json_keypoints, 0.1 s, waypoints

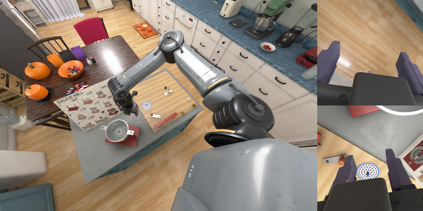R 474 -225 1071, 0 0 -100, 97 25 0, 50. L 386 370 1331, 0 0 -100, 0 -100 0, 94. Base. Head -63 63. Camera 189 -56 1741, 21 -40 -89, -89 -45 0
{"right": {"points": [473.1, -225.0, 1191.3, 439.7, -233.9, 1071.2, 507.5, -216.3, 1071.4]}, "left": {"points": [385.6, 370.5, 1450.6, 385.7, 313.4, 1330.7, 385.6, 427.4, 1330.5]}, "base": [0.0, 0.0, 0.000], "head": [-1.101, 1.101]}

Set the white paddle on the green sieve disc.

{"right": {"points": [449.7, -296.1, 1191.4, 416.5, -306.5, 1071.3, 483.5, -286.1, 1071.4]}, "left": {"points": [385.5, 370.1, 1451.0, 385.5, 313.2, 1331.0, 385.4, 427.2, 1331.1]}, "base": [0.2, -0.4, 0.001], "head": [-1.085, 1.099]}
